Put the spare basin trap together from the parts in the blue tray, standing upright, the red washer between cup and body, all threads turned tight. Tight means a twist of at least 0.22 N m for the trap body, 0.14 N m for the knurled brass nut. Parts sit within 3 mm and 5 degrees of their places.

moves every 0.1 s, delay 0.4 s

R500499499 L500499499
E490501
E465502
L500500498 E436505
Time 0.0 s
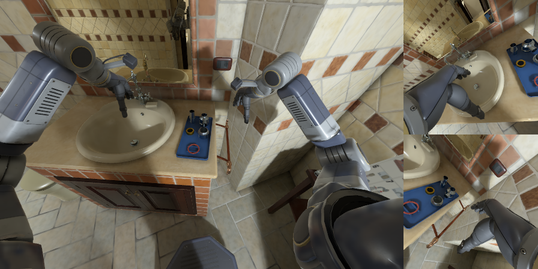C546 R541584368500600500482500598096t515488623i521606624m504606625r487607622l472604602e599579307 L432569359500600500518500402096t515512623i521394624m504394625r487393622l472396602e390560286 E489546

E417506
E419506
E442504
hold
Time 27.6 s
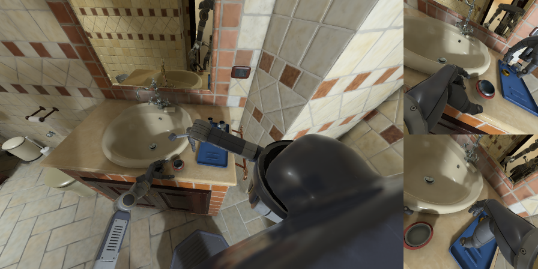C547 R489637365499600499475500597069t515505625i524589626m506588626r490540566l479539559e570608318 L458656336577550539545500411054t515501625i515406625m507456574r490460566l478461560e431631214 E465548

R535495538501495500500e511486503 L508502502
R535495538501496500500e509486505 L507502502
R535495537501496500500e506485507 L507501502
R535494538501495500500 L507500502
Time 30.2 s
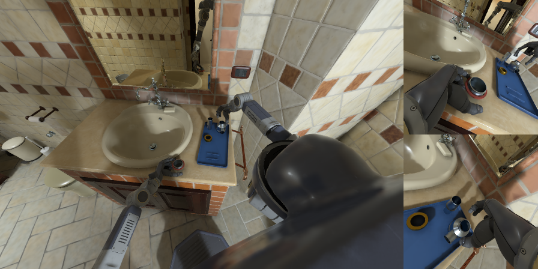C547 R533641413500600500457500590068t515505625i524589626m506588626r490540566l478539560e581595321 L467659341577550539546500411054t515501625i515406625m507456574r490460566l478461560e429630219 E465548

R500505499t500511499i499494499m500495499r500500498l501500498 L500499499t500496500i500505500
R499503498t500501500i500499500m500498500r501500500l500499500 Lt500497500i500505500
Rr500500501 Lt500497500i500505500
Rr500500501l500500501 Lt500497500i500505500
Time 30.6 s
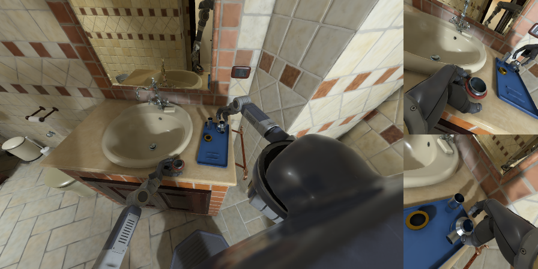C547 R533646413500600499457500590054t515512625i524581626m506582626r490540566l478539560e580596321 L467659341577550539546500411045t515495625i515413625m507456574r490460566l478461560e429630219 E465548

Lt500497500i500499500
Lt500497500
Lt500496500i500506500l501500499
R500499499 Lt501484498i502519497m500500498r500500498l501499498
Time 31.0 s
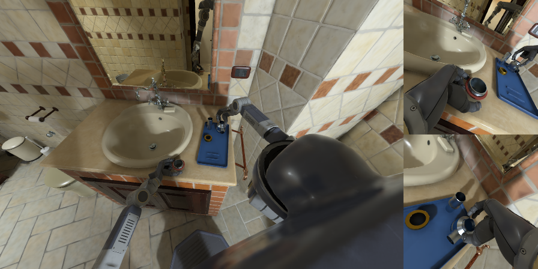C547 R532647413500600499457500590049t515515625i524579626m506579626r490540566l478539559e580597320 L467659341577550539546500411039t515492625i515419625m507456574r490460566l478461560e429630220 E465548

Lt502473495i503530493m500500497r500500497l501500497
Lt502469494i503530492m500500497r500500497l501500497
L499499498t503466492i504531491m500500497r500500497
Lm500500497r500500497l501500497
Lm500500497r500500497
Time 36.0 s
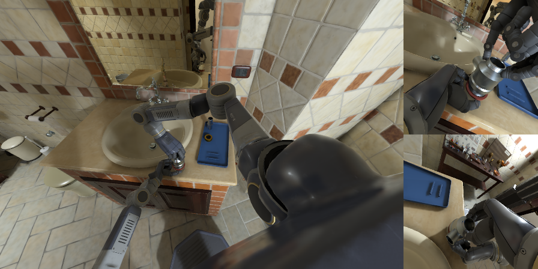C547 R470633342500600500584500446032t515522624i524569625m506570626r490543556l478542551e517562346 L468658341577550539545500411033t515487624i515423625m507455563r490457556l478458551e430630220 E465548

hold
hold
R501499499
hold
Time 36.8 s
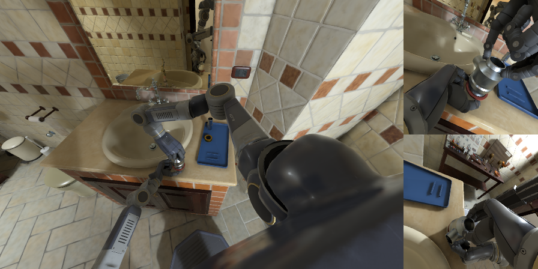C547 R470634342500600501584500446032t517522624i524569625m506569626r490543556l478542551e517562346 L467659341577550539546500411033t515487624i515423625m507455563r490457556l478458551e429630219 E465548

R500505499
R500505499
R501504499
hold
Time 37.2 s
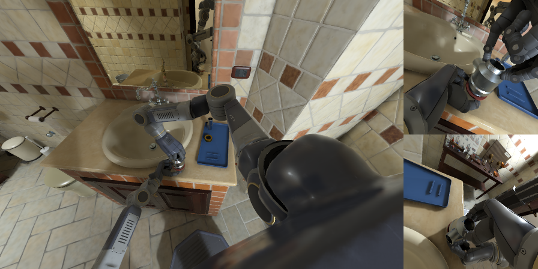C547 R470635342499600498584499446031t516523624i523569625m505569625r490543556l478542551e517563346 L467659341577550539546500411033t515487624i515423625m507455563r490457556l478458551e429630219 E465548

hold
R501501499500500500500
R500501499500504500500
R500502499500525500500
R501502498501547500500e526511505
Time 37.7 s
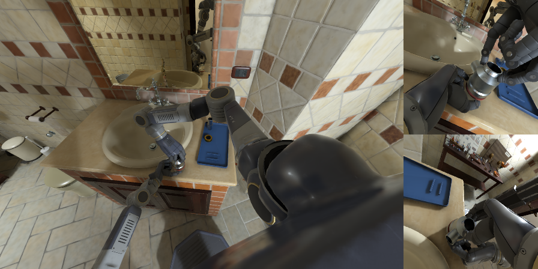C547 R470637342499600498584499446031t516522624i524568625m506569625r490543556l478542551e517564346 L467659341577550539546500411033t515487624i515423625m507455563r490457556l478458551e429630220 E465548

R501502499501558501500
R501502499501560501500e548513504
R501502499500560500500e553511500
R500502499500560500500e556509496
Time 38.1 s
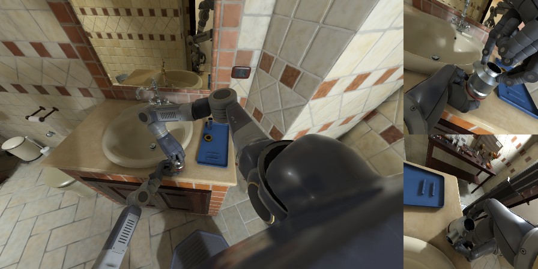C547 R470637342499600498568499427031t515522624i524568625m506569625r490543556l478542551e519566346 L467659341577550539546500411033t515487624i515423625m507455563r490457556l478458551e429630220 E465548

R500502499501561500500
R500502499501560500500e558503487
R500502500501556501500e548493487
R500502500501552501500
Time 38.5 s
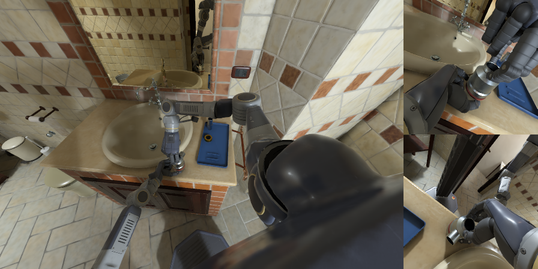C547 R470637342498600499487499401031t515522624i524568625m506570625r490543556l478542551e538570348 L467659341577550539545500411033t515487624i515423625m507455563r490457556l478458551e429630220 E465548

R500502499500543500500e523481493
R501502499500530500500e508473499
R501502500500522500500
R501502500500520500500e497473502
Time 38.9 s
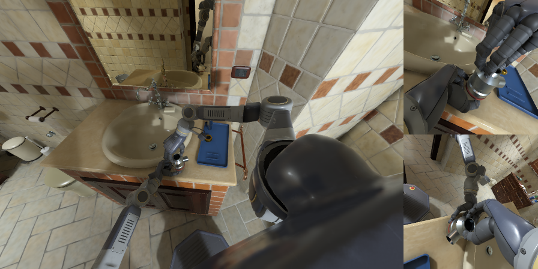C547 R470637342498600502417499445031t515523624i524568625m507570625r490543556l478542551e562570343 L467659341577550539546500411033t515487624i515422625m507455563r490457556l478458551e428630220 E465548

R501502499500519499500
R501502499500519499500e481461505
R501502499500520499500
R501502498500520499500
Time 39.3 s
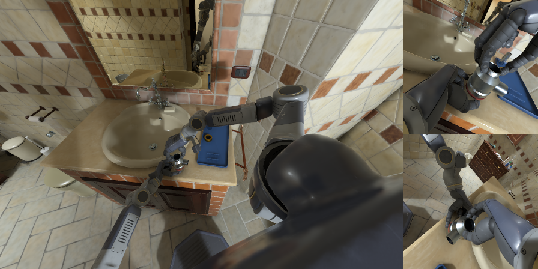C547 R470637342498600502401499486031t515522624i524568625m507570625r490543556l478542551e568560342 L467659341577550539545500411033t515487624i515422625m507455563r490457556l478458551e428630220 E465548

R501502498500521499500
R501502499500522500500
R501502500500523500500t504528491m499485495
R501502499500524499500
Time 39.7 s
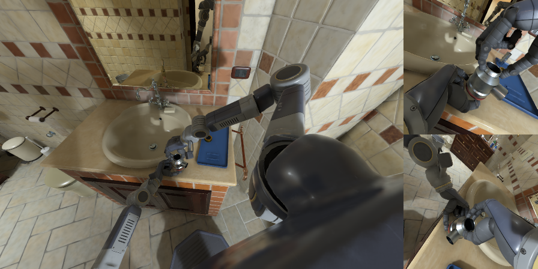C547 R470638342499600502401499514031t515522624i524568625m507570625r490543556l478542551e563547343 L467659341577550539545500411033t515487624i515422625m507455563r490457556l478458551e428630220 E465548

R501502499500534499500e489537502
R500502500500548499500
R500502500500556499500e453544507
R500502500500559500500
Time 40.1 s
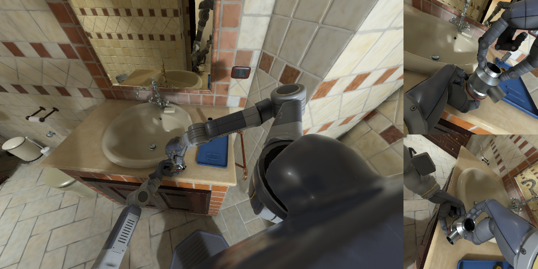C547 R469638342500600502411499545031t515523624i524568625m506570625r490543556l478542551e567560342 L467659341577550539545500411033t515487624i515422625m507455563r490457556l478458551e428630220 E465548

R500502500500560500500e438535499
R501502498500560499500e439524497
R501502498500543498500e456509498
R501501498500519499500
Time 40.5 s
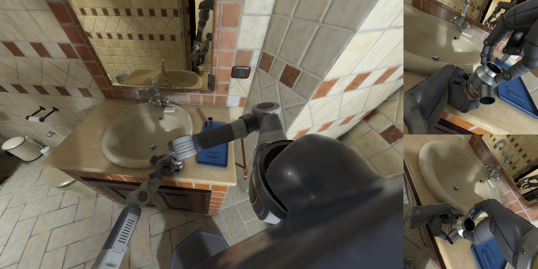C547 R469637342501600501461499592031t516523624i524568625m506569625r490543556l478542551e556577344 L467659341577550539546500411033t515487624i515422625m507455563r490457556l478458551e428630220 E465548

hold
hold
hold
Re500505498
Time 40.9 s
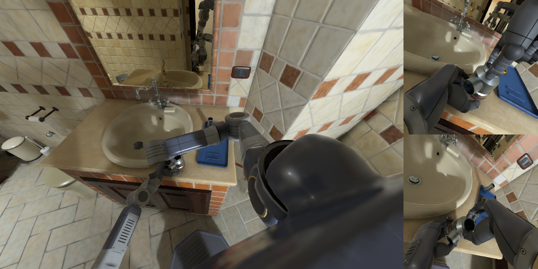C547 R470637342502600500531499595031t516522624i524568625m506569625r490543556l478542551e534587343 L468659341577550539545500411033t515487624i515422625m507455563r490457556l478458551e429630220 E465548

Re501511495
Re502517492
Rt501515497i499493498m500493498e501515492
Rt500499500i500499500m500499500
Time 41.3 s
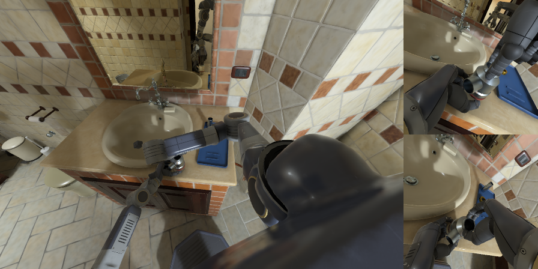C547 R470637342502600500532499595031t516523624i524568625m506569625r490543556l478542551e533587343 L467659341577550539545500411033t515487624i515422625m507455563r490457556l478458551e428630220 E465548

R501500499t500498500i500501500m500501500
Rt500498500i500503500m500503500
R500499499500487500500t500498500i500504500m500504500
R500499499500463500500t500496500i500506500m500506500r500499502l500499501e534482508
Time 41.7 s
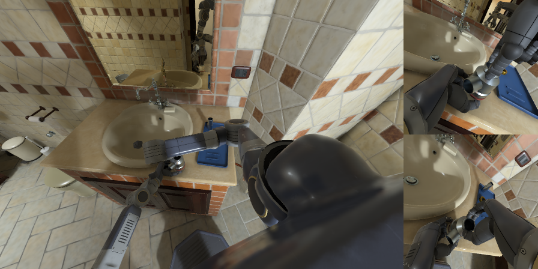C547 R470637342502600500532499595032t516522624i524569625m506569625r490543556l478542551e533593340 L467659341577550539545500411033t515487624i515422625m507455563r490457556l478458551e429630220 E465548

R501499499500446500500t499497500m500504500r500496503l501498505
R502499498500441500500t499499500r500499505l500499504e562467503
R502499497500441501500r500499504l501498504
R501499497499442501500r500501505l501499504e553457494
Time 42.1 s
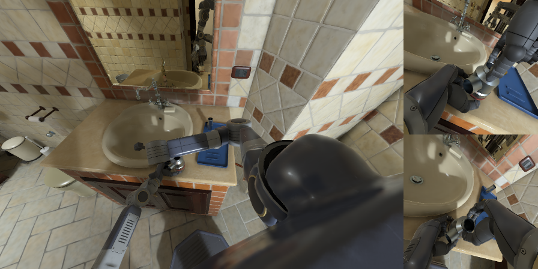C547 R470638342502600500517499599039t516519625i524572625m506573626r490543556l478542551e536592341 L467659341577550539546500411033t515487624i515422625m507455563r490457556l478458551e429630220 E465548

R500499498499449501500l501499504
R500498499500462501500r500501503
R500498499500471501500r500500502
R499499499499474501500
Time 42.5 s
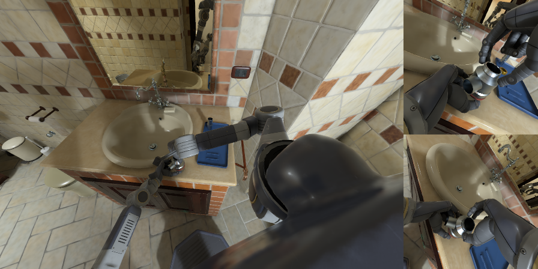C547 R470638342502600502436500577044t515517625i524576625m506576625r490541561l478539556e559579342 L467659341577550539546500411033t515487624i515422625m507455563r490457556l478458551e428630220 E465548

R500499499499475500500r500499501
R500498500500476500500r500499501
R499498500500478501500e496492501
R499499499500478501500
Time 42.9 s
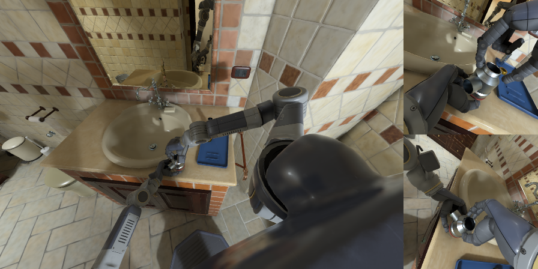C547 R470638342501600502405500531044t515517625i524576625m506576625r490541565l479539559e569562341 L467659341577550539546500411033t515487624i515422625m507455563r490457556l478458551e428630220 E465548

R500499498500477500500e506530500
R501499498500477500500
R500500498500474500500
R500500498500463500500e484527505
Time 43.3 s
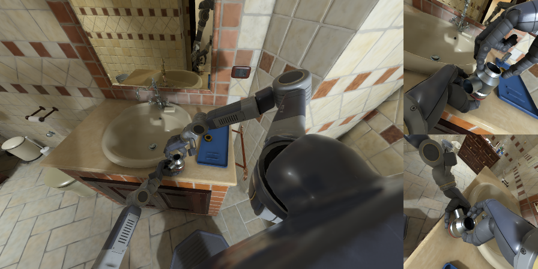C547 R470637343500600502400500497044t515517625i524576625m506576625r490540566l479539559e566550342 L467659341577550539546500411033t515487624i515422625m507455563r490457556l478458551e429630220 E465548

R500499498500454499500
R499499499500447499500e455512513
R499499499500442499500
R500499498500441500500e441500510
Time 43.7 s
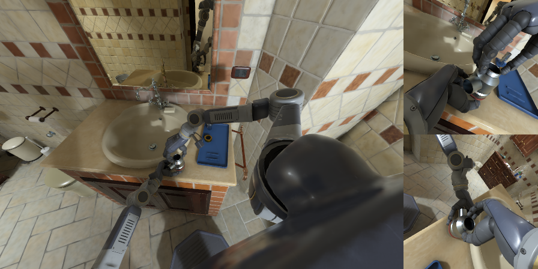C547 R470638342499600501409500459044t515517625i524576625m506576625r490540566l479539559e567563342 L467659341577550539546500411033t515487624i515422625m507455563r490457556l478458551e428630220 E465548

R500500498500441499500e438494506
R500499499501440499500
R500498499502440499500e445490497
R501498499502440499500e453487494
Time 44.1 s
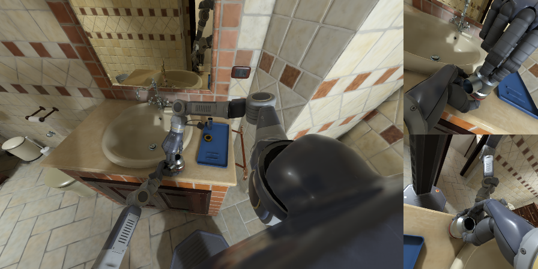C547 R470637342499600500467499406044t515517625i524576625m506576625r490540566l479539559e550569346 L467659341577550539546500411033t515487624i515422625m507455563r490457556l478458551e429630219 E465548

R501499500501443499500e462487493
R501499500501463499500
R501499499501486500500
hold
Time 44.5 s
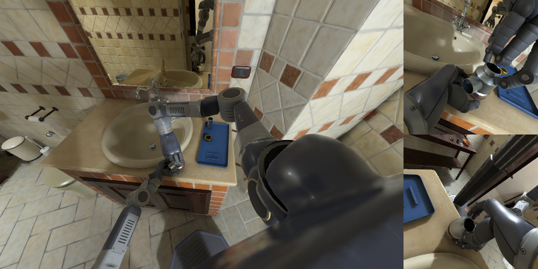C547 R470637342499600499553500415044t515517625i524576625m506576625r490540566l479539559e526566347 L467659341577550539546500411033t515487624i515422625m507455563r490457556l478458551e429630219 E465548

R501500500
hold
hold
R500500499t500506500i500495500m500495500
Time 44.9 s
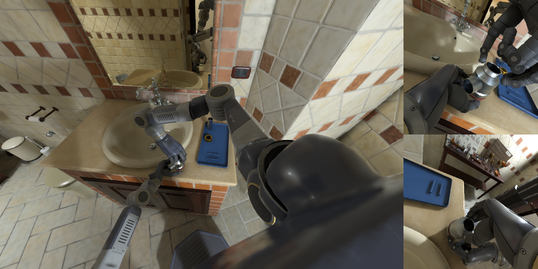C547 R471637342500600500584500446044t515517625i524576625m506576625r490540566l479539559e517563346 L467659341577550539546500411033t515487624i515422625m507455563r490457556l478458551e429630220 E465548

R500501499
Ri500495500m500495500
R501501498t500499500i500495500m500495500
Rt500499500i500495500m500498500
Ri500494500m501500500
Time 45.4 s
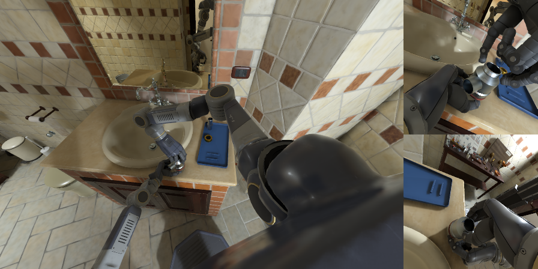C547 R470637342500600500584500446042t515518625i524575625m506575625r490540566l479539559e517563346 L467659341577550539546500411033t515487624i515422625m507455563r490457556l478458551e429630220 E465548

R500500499t501512498i499497499m500496498r500500499
R500501499500504500500t502523495i499493498m500490497r500500497l500501498
R500501499500524500500i499492497l501500497e509506502
R500501499500547500500t502521495m500490497r500500497l501500497
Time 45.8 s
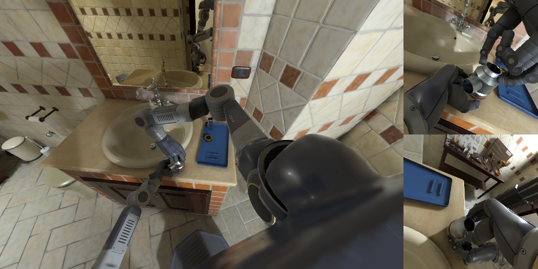C547 R470638342500600500584500446035t515519625i524569626m506570626r490540566l479539559e516563346 L467659341577550539546500411033t515487624i515422625m507455563r490457556l478458551e429630220 E465548

R501501498500558501500t502523493i498490497m499488495r500500497l501500498e538513506
R501502499500560501500t503526492i498489497m499487495r500500497l500500498e545509505
R501502498500560500500t503527492m499486495r500500497l500500498
R500501498501560500500r500500497l500500498e558508497
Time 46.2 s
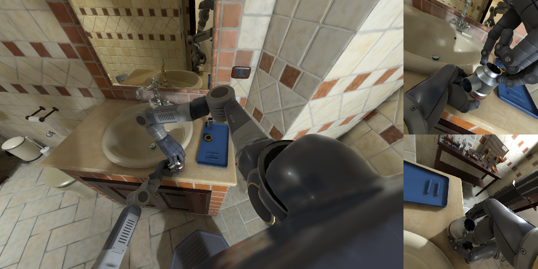C547 R470637342500600500575500434032t515522624i524568625m506570625r490540564l479539557e518564346 L467659341577550539546500411033t515487624i515422625m507455563r490457556l478458551e429630220 E465548

R500501499501560500500i498488497l500501498e558505493
R500502499500560501500e557499489 Lt505468493
R500502499500557501500r499501498l500501498
R500501499501554500500e538484489
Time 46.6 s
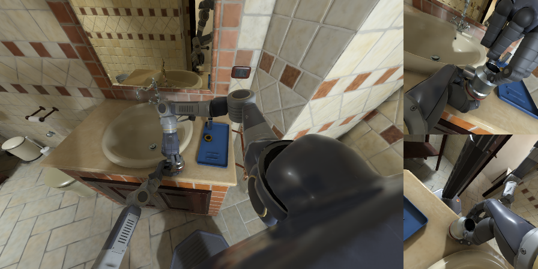C547 R470638342500600500498500400032t515522624i524568625m506570625r490540560l479539555e537569348 L467659341577550539546500411033t515487624i515422625m507455563r490457556l478458551e429630220 E465548

R500501499500542500500e522476494
R500501499500528501500r500502499l500501499
R500501499501521500500e498473501
R500501499501519499500
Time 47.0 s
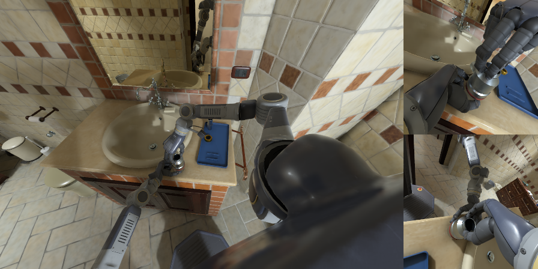C547 R470638342500600500422500438031t515522624i524568625m505570625r490540558l479540552e561568344 L467659341577550539545500411033t515487624i515422625m507455563r490457556l478458551e428630220 E465548

R500501499500518499500e487467503
R501502499500518499500
R501502499500518500500e481469502
R501502498500517500500e490488501
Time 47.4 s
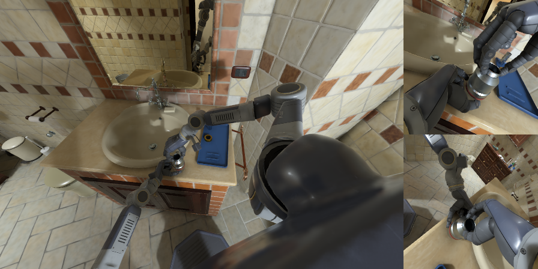C547 R470638342499600500402499482031t515522624i524568625m505570625r490542556l478541551e566557342 L467659341577550539545500411033t515487624i515422625m507455563r490457556l478458551e428630220 E465548

R501502498500517499500
R501501499500518499500
R501501499500518499500
R501501499500518499500
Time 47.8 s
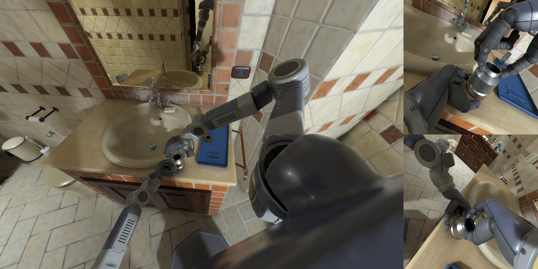C547 R470638342499600500400499509031t515522624i524568625m505570625r490542556l478541551e560543343 L467659341577550539545500411033t516487624i515422625m507455563r490457556l478458551e428630220 E465548

R500501499500518500500
R500502499500522500500e498530500
R500502499500536499500e486536504 Lt503468492
R500501500500549499500
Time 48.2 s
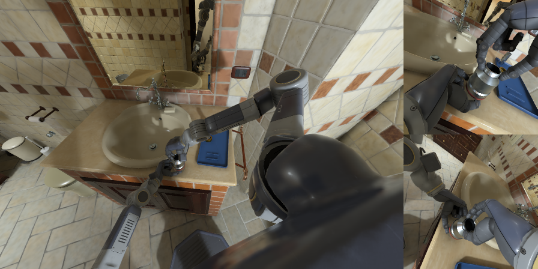C547 R469638342500600500406500533031t515522624i524568625m505570625r490542556l478541551e564552343 L467659341577550539545500411033t516487624i515422625m507455563r490457556l478458551e428630220 E465548

R500501500500556499500e453543507
R500501500500559499500
R500501499500560499500e439535499
R501501498500556499500e443519498
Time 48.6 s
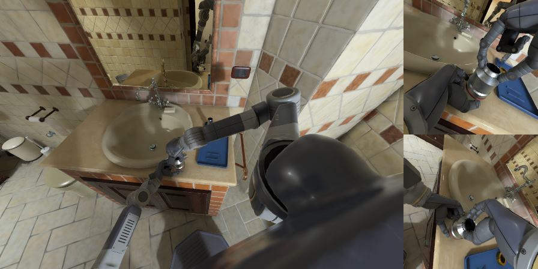C547 R469638342499600500425500566031t515522624i524568625m505570625r490542556l478541551e564565343 L467659341577550539546500411033t515487624i515422625m507455563r490457556l478458551e428630220 E465548

R501501497501536499500e463503500
hold
hold
hold
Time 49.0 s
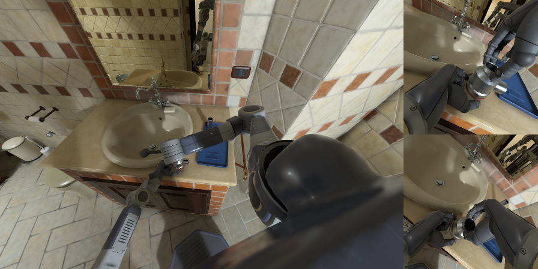C547 R469638343499600499501501600031t514522624i524568625m505570625r490542556l478541551e542582344 L467659341577550539545500411033t516487624i515422625m507455563r490457556l478458551e428630220 E465548

hold
Re502513495
Re504524491
Re504527488
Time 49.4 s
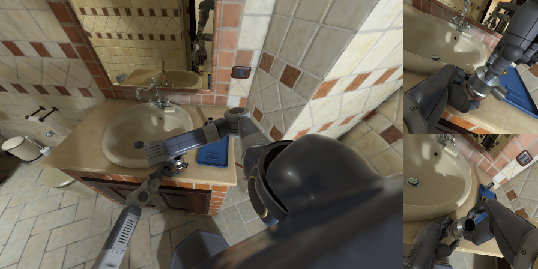C547 R470638342500600501531499595031t515523624i524568625m505570625r490542556l478541551e533583345 L467659341577550539545500411033t515487624i515423625m507455563r490457556l478458551e429630220 E465548

Re503527487
R501500499t501514497i499494498m500493498
Rt500499500i500499500m500499500
R501499499t500498500i500501500m500502500
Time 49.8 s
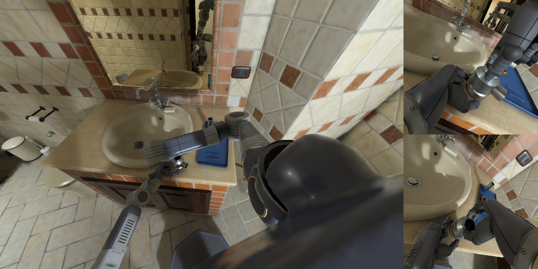C547 R470638342500600501531499595031t515523624i524568625m505570625r490542556l478541551e534588343 L467659341577550539545500411033t515487624i515423625m507455563r490457556l478458551e429630220 E465548

Rt500498500i500503500m500503500
R501499499500487500500t500497500i500504500m500504500e511488506
R500499499500464500500t500496500i500506500m500504500r500499502l500499501e535474512
R501499499499447500500t500497500r500497503l501498505
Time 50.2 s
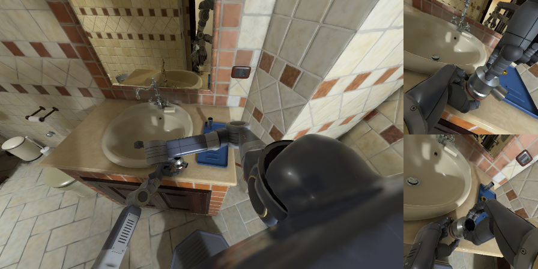C547 R470638342500600501531499595033t514522624i524569625m505570625r490542556l478541551e535594340 L467659341577550539545500411033t515487624i515423625m507455563r490457556l478458551e429630220 E465548

R502499498499441500500t500499500m501502500r500499506e561466502
R502499498500441500500r500499504l500499503
R501499498500443500500r500500503l500500502e549457495
R500498498500450501500r500500502l500500502
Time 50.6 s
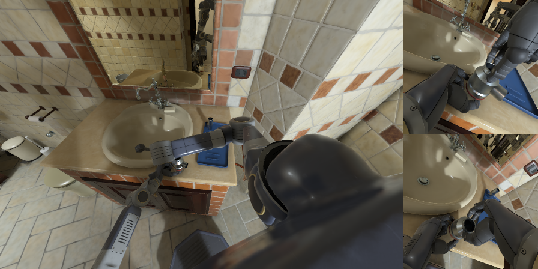C547 R470638342500600500507500600041t515518624i524573625m505574625r490542557l478541551e541589342 L467659341577550539546500411033t515487624i515423625m507455563r490457556l478458551e429630220 E465548

R499498499500462502500r500500502
R499498499500471501500r500500502l500500502
R500499499500475501500r500500502e494462503
R500499499499476500500r500500502l501500502
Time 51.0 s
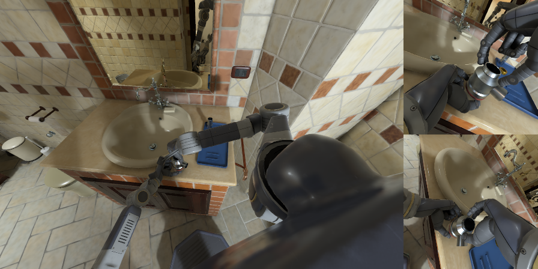C547 R470638342502600500428501570044t515517624i524576625m506576625r490540562l478539556e564573341 L467659341577550539546500411033t515487624i515423625m507455563r490457556l478458551e428630220 E465548

R500498500500477500500
R499498501500477501500
R499499499500477501500
R500499497500477500500
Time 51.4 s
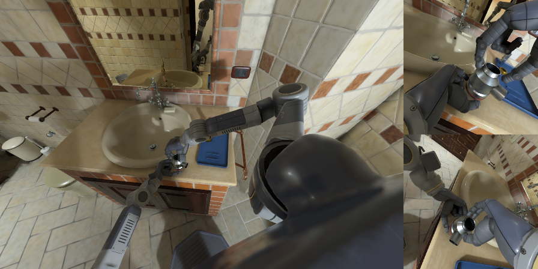C547 R470637342500600500404500528044t515517624i524576625m506576625r490540564l478539558e568556342 L467659341577550539546500411033t515487624i515423625m507455563r490457556l478458551e428630220 E465548

R501499497500477500500e500526500
R500499498500473500500
R499500499500461500500
R500500498500450500500e467522510
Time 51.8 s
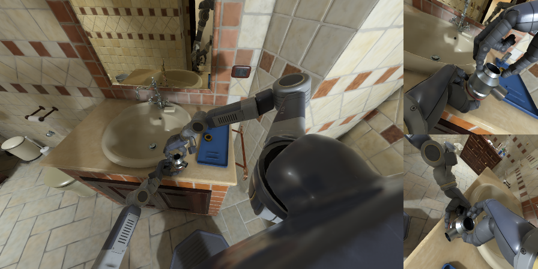C547 R470636343500600500400500494044t515517624i524576625m506576625r490540566l479539559e567554342 L467658341577550539546500411033t515487624i515423625m507455563r490457556l478458551e429630220 E465548

R500499498500444500500
R500499499501442500500e444502513
R500499499501441500500
R500499499501440499500e438493505
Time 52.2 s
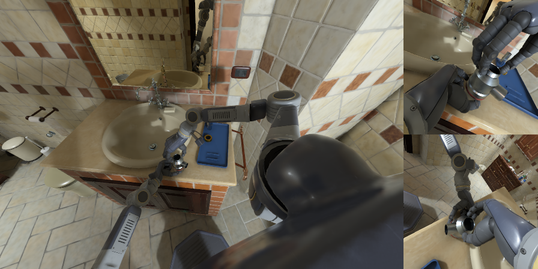C547 R470637342500600500413500451044t515517624i524576625m506576625r490540566l479539559e564567343 L467659341577550539546500411033t515487624i515423625m507455563r490457556l478458551e428630220 E465548

R500499498501440499500
R500499499501440499500e448489496
R501499499501440499500
R501498500501444499500e463486494
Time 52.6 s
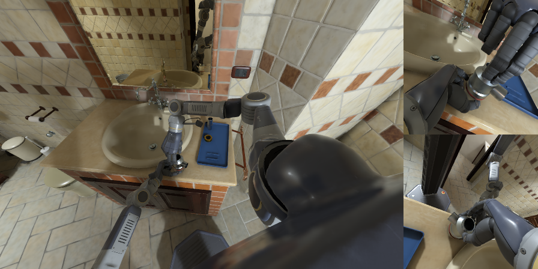C547 R470637342499600500479500402044t515517624i524576625m506576625r490540566l479539559e543570347 L467659341577550539546500411033t515487624i515423625m507455563r490457556l478458551e429630219 E465548

R501499500501465499500 Le499501502
hold
hold
hold
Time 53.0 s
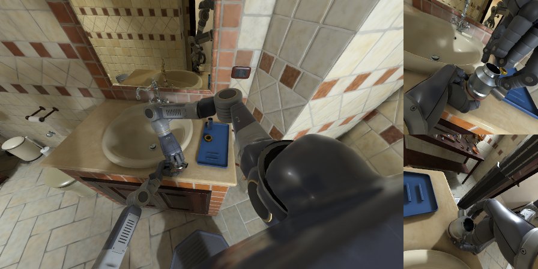C547 R470637342499600499564500423044t515517624i524576625m506576625r490540566l479539559e521566347 L468659341577550539546500411033t515487624i515423625m507455563r490457556l478458551e429630219 E465548

hold
hold
R500500498t500505500i500495500m500495500
R500501498
